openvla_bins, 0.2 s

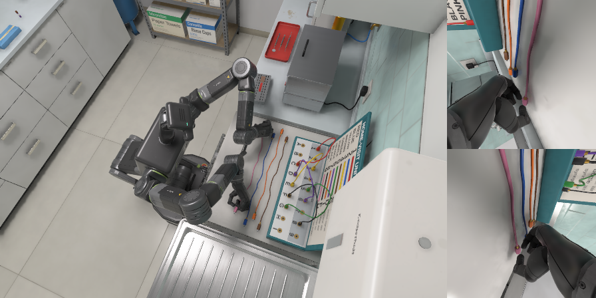R 52 274 1205, -45 85 26, 86 49 -14, 6, tips 18 31 105, 18 61 106, 7 44 73, -10 40 65, -21 39 59. L 204 -122 1382, 7 -50 86, -99 -16 -1, 6, tips 18 -31 105, 18 -60 106, 6 -43 73, -10 -40 65, -22 -39 59. Base. Camera 1222, -7 -43 -90

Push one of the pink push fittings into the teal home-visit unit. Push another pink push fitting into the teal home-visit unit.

130 130 131 128 125 123 30 128 125 129 127 131 129 128 128 129 128 128 129 128 127 128 130 130 132 128 128 130 27 128 131 129 127 124 130 128 128 129 128 129 129 129 128 128 128 128 128
